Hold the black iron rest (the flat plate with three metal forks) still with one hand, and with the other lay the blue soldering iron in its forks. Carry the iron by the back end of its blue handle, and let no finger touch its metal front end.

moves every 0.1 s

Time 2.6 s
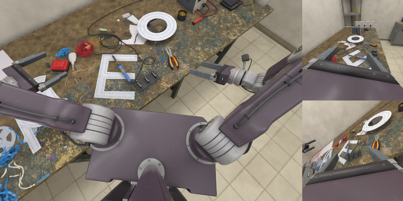C568 R555641352424537553565542563110e591557300 L400623342556530578573526437110e405556282

L501499500
R495501500499498499500
R487502500497495499500
R477504500495491497500
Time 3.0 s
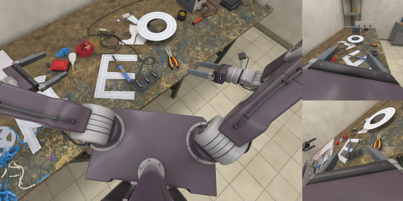C568 R551642352422539548562544565110e589556301 L400623342556530578573526437110e405556282

R468507501493488495500
R464508501492486494500
R463508501492486493500
R463508501493486492500
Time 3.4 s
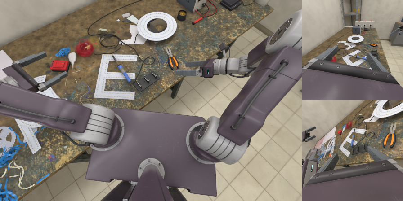C568 R536646352418551527552546572110e579554308 L400623342556530578573526437110e405556281

R462509501494487491460
R461510501495487490460
R460510502495488489460
R458511503496489488460
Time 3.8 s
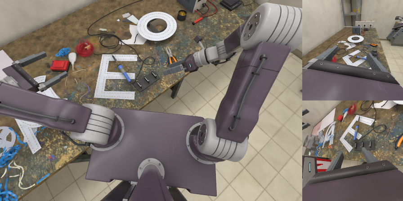C568 R518650353424565507545545577065e565554313 L400623342555530578573526437110e405556281

R457513504497490487470
R456515505498492486500
R455515506499494486500
R455516507500498486500
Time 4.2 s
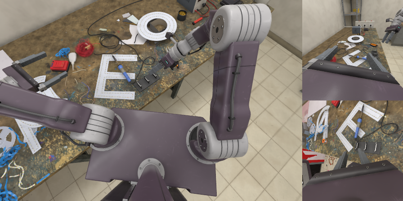C568 R499657355439579496545538581040e548555316 L400623342555530578573526437110e405556281

R456518508501501487500
R458520508502504488500
R460521509503507488500
R464522509504510490500
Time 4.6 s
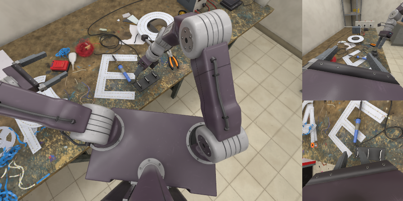C568 R481666359455589501556527578040e531560316 L400623342556530578573526437110e405556281

R468522509505512492500
R473523508505514494500
R478523508505515496500
R484522507505515497500
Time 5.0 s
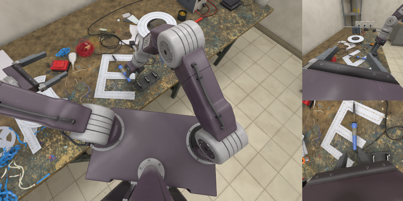C568 R470676362464592515572517567040e519566315 L400623342556530578573526437110e406555281

R490519506504515498500
R495516504503513500500
R498513502502509500500
R500508501501506500500
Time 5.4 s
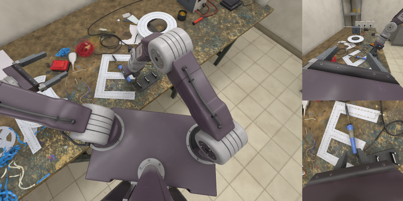C568 R467682363469592523582514555040e514571314 L400623342556530578573526437110e406555281

hold
hold
hold
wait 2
R503499499
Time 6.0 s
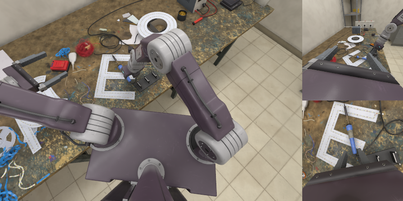C568 R467683364469592524583514554040e513572314 L400623342556530578573526437110e406556281

hold
hold
R502501499
R501506499
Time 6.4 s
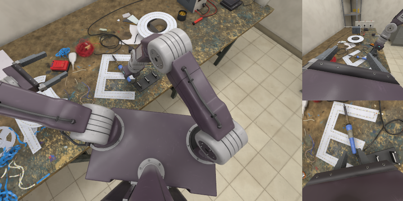C568 R467683364469592524583514554040e513572314 L400623342556530578573526437110e406556281

R500512500
R499516501
R498519501
R498520501
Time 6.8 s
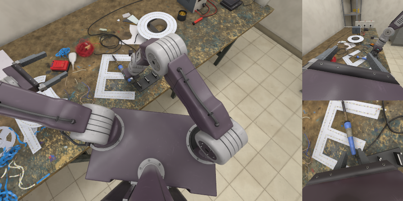C568 R466691364469592524583514554040e512577316 L400623342556530578573526437110e406555281

R498519501
R498517501
R498514501
R499510501
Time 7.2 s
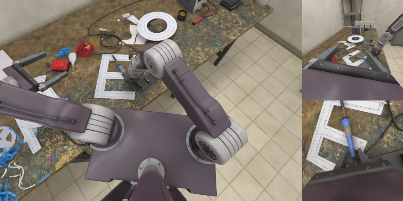C568 R465698365469592523583514554040e510584318 L400623342556530578573526437110e406555281

R500506501
R501502500
hold
R501500499
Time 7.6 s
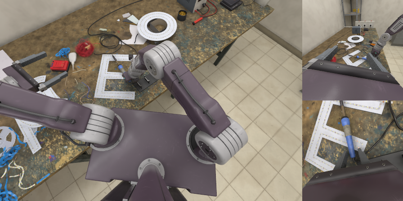C568 R465699365469592524583514554040e510586318 L400623342556530578573526437110e406555281

R501500499500500500460
hold
hold
hold
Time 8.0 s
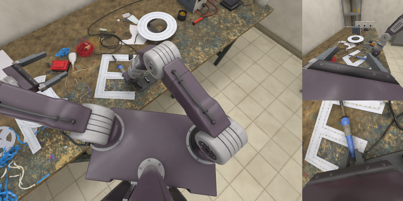C568 R465699365469592524583514554019e510586318 L400623342556530578573526437110e406555281

hold
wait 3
R502489500
R504479501501499500500
R506475501502495500500
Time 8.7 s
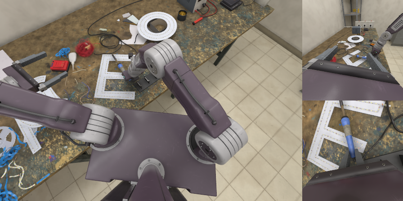C568 R466695365469592524583514554019e511582317 L400623342556530578573526437110e406556281

R507476502503491500500
R509479503504488500500
R510483504505487500500
R511486504505486499500
